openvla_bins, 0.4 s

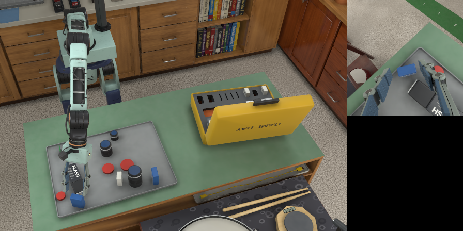R -376 279 1492, -12 94 31, -98 -16 12, 63. Base. Camera 2294, 2 -67 -74

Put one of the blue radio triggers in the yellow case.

127 144 145 128 128 128 117 128 128 128
